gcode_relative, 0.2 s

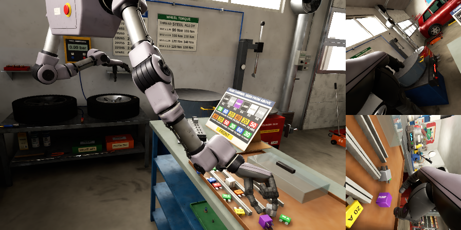R 106 -789 68, -38 -58 -72, 72 -67 17, 21, tips 15 21 124, 23 71 126, 5 43 74, -11 40 66, -27 38 59. L 408 288 310, 47 8 -88, -88 10 -46, 96, tips 15 12 123, 26 -105 124, 5 -106 125, -16 -106 122, -40 -102 103. Base. Camera -508 -910 508, 74 60 -29, 64 -76 5

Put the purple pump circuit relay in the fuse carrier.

T1 G91 G1 X1.2 Y0.7 Z0.0 A0.0 B0.0 C0.0 S21.1
